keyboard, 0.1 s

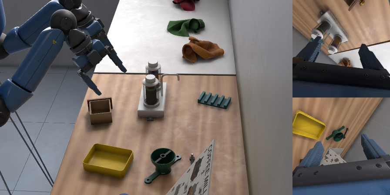R -144 766 1217, 52 85 -6, 74 -42 52, 94. L -181 806 1466, 43 90 1, -56 26 79, 94. Base. Camera 1831, -2 57 82, 100 4 0

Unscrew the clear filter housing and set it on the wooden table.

B 4 25 0.8
